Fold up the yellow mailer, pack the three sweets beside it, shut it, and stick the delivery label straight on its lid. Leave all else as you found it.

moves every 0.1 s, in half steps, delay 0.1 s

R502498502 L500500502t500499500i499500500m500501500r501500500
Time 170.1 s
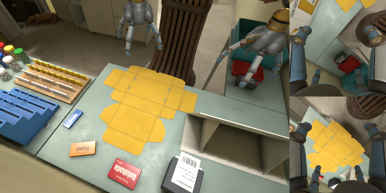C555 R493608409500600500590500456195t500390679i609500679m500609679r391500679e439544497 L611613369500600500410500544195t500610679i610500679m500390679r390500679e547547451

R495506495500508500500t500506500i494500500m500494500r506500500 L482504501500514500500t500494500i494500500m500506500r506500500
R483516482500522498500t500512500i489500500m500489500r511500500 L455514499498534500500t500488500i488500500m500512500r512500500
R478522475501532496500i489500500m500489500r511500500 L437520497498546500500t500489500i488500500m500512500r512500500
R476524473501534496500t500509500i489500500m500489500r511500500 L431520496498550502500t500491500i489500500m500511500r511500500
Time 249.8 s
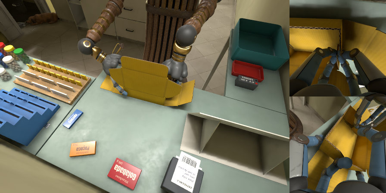C555 R483655390579556475468503405151t500438679i590500679m499608677r526500614e472577494 L528652364481594472585530543005t500511678i515499678m500487678r488501679e595579474

Rt500493495m498485504
hold
Rt500494503m503496501
Rt500503505m506495502
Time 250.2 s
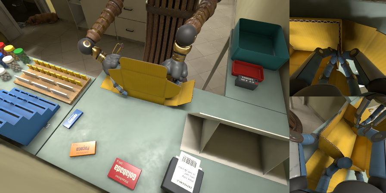C555 R483655390579556475468503405157t500427675i590500679m497604678r526500614e472577493 L528652364481594472585530543005t500511678i515500678m500487678r488500678e595579474

Rt500506505m508493502
Rt500507505m507491503
Rt500509503m503487503
Rt500509501m499486503
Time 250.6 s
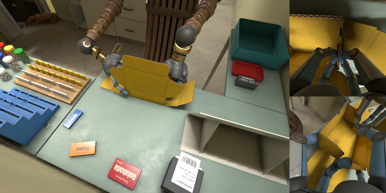C555 R483655390579556475468503405158t500427682i590500679m504605678r526500614e472577493 L529652364481594472585530543004t500512678i515499678m500488678r488501679e595579474

Rt500509497m494487503
hold
hold
Lt500496498i497503498m497504498r507497496
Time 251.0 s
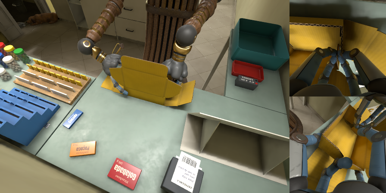C555 R483655390579556475468504405153t500430680i590500679m499602679r526500614e472577493 L528652364481594472585530543005t500512678i515500678m500488678r488501678e595579474

Lt500499499i499501499m499502499r503499498
Lt500501500i501500500m500499500r499500500
Li501500500m500499500
Lt500502500i502501500m499498500r498500500
Lt500503500i503501500m499497500r497500500
Lt500507500i506501500m499494500r494499500
Lt500512500i512501501m500489500r487499500
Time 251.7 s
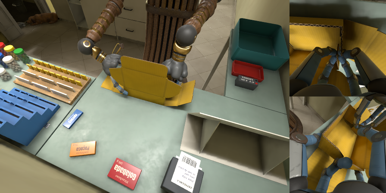C555 R483655390579556475468503405153t500430680i590500679m499602679r526500614e472577493 L528652364481594472585530543011t500515678i518499678m500485679r485501678e595579474

Lt500516500i516500501m500485500r484499500
Lt500516500i517500501m500484500r483500500
Li510500501r489500501
Li504500501
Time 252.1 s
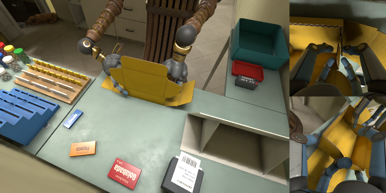C555 R483655390579556475468503405153t500430680i590500679m499602679r526500614e472577493 L528652364481594472585530543043t500532678i534500678m500470678r469500678e595579474

hold
Li499500500
L501494504
L507466510
L519434519501500502500
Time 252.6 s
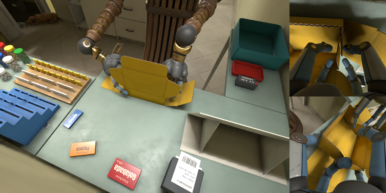C555 R483655390579556475468503405153t500430680i590500679m499602679r526500614e472577493 L528652364481594472585530543051t500536678i535500679m500465678r465500679e595579474

L536422516506502504500
L554428506513504506500
L568440491520506510500
L578452481523508514500
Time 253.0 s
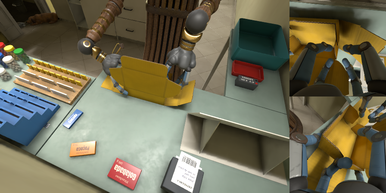C555 R483655390579556475468503405153t500430680i590500679m499602679r526500614e472577493 L536637367478594476585531543051t500536678i535500679m500465678r465500679e597579477

L583456476525508513500
L581460476525508513500
L552472485516506510500
L520488498
